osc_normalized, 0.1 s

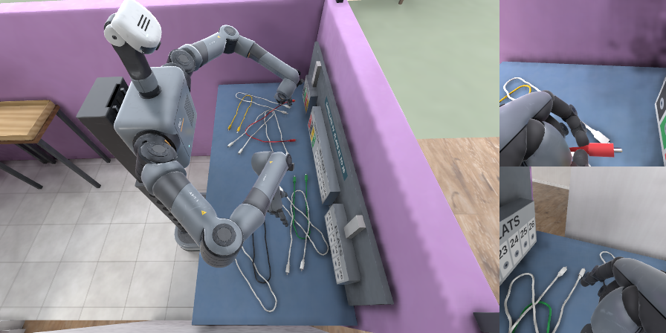R 472 -241 143, 41 0 -91, -17 -98 -8, 71, tips 17 -13 122, 29 105 124, 6 44 75, -13 40 66. L 557 414 82, 43 8 -90, 54 -82 18, 0, tips 16 -36 107, 24 -53 109, 6 -45 64, -14 -43 56. Base. Camera 368 -569 984, -3 53 -85, 100 -1 -4

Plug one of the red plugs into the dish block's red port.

[0.000, 0.000, 0.000, 0.000, 0.000, 0.000, -0.48, 0.000, 0.000, 0.000, 0.000, 0.000, 0.000, 0.000, 0.000, 0.000, 0.000, 0.000, 0.000, 0.040, 0.030, -0.051, 0.006, 0.002, 0.006, 1.00, 0.000, -0.006, -0.006, 0.000, 0.013, -0.006, 0.000, 0.000, 0.000, 0.000, 0.000, 0.000, 0.000, 0.000, 0.000]
